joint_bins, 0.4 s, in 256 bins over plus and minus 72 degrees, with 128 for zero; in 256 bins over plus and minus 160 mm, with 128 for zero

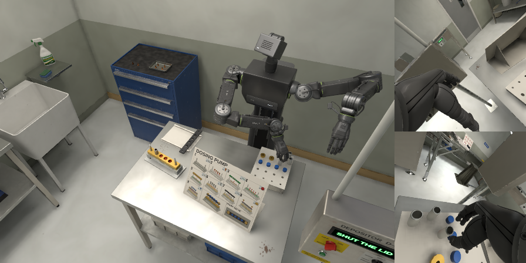R joints 80 -7 -100 104 45 -68 68, 334 218 1027, -1 -2 -100, 62 79 -2, 31, tips 12 17 104, 20 61 105, 5 61 105, -8 34 55, -18 33 50. L joints 37 117 -17 118 108 -64 20, 391 414 1302, 0 0 -100, -100 0 0, 81, tips 13 10 103, 18 -89 104, 3 -90 105, -11 -90 102, -24 -88 86. Torso joints 838. Base. Camera 1322 306 2197, -58 -38 -72, -50 87 -5

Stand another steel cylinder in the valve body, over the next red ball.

125 128 129 127 126 127 126 99 128 128 128 128 128 128 128 128 128 128 128 128 128 128 128 128 128 128 128 128 128 128 255 128 128 128 128 128 128 128 128 128 128 128 128 128 128 128 128 128 128 128
